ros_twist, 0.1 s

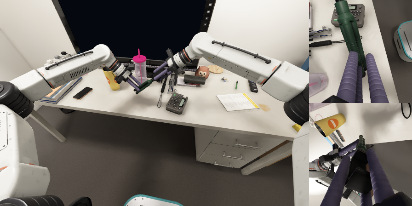R 680 93 239, -1 73 -68, 30 -65 -70, 41. L 673 203 153, 1 -67 -74, -100 -1 0, 21. Camera 136 15 598, 69 12 -72, 17 -99 0

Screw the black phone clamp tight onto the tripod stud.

right_twist: {linear: {x: 0.008, y: 0.003, z: 0.000}, angular: {x: -0.03, y: 1.31, z: -1.26}}
right_gripper: {position: 0.032}
left_twist: {linear: {x: -0.004, y: -0.004, z: 0.001}, angular: {x: 0.00, y: 0.00, z: 0.00}}
left_gripper: {position: 0.017}
